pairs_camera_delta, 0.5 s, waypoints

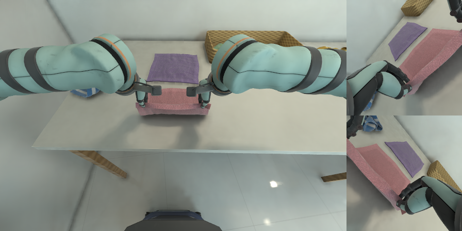R 95 -36 403, 0 67 74, -4 -74 67, 2, tips 14 34 103, 18 48 105, 3 48 104. L -96 -38 402, 0 66 75, -1 75 -66, 2, tips 14 -34 103, 18 -49 105, 3 -49 104. Base. Head 0 34. Camera 397, 0 -58 -81

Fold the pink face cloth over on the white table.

R: position x=-2 y=-50 z=+27 rotation rx=-3.1 ry=+0.2 rz=-0.2 grip=-2 thumb thumb_x=+1 thumb_y=+11 thumb_z=-4 index index_x=+0 index_y=-8 index_z=-3 middle middle_x=+0 middle_y=-2 middle_z=-1 | L: position x=-1 y=-49 z=+26 rotation rx=-2.9 ry=+0.0 rz=+0.1 grip=-2 thumb thumb_x=+1 thumb_y=-10 thumb_z=-4 index index_x=-1 index_y=+9 index_z=-3 middle middle_x=+0 middle_y=+3 middle_z=-1 | base forward=+0 left=+0 turn_left=+0.0 | head pan=+0.0 tilt=+0.1
